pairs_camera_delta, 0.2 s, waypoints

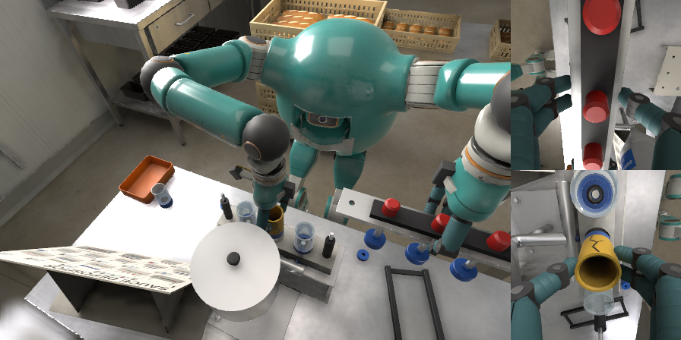R 37 99 612, 9 63 77, 42 -73 55, 35, tips 0 -26 145, 12 26 146, -12 27 146. L 271 88 427, 9 63 77, -43 72 -54, 45, tips 0 31 145, 12 -31 146, -12 -31 147. Base. Camera 765, -9 -63 -77

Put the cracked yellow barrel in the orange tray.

R: position x=-6 y=-34 z=-39 rotation rx=-0.1 ry=+0.0 rz=+0.0 grip=-15 thumb thumb_x=+0 thumb_y=+22 thumb_z=-8 index index_x=+0 index_y=-18 index_z=-5 middle middle_x=+0 middle_y=-18 middle_z=-5 | L: position x=+0 y=-2 z=-1 grip=-15 thumb thumb_x=+0 thumb_y=-39 thumb_z=-18 index index_x=+0 index_y=+33 index_z=-12 middle middle_x=+0 middle_y=+33 middle_z=-12 | base forward=+0 left=+0 turn_left=+0.0
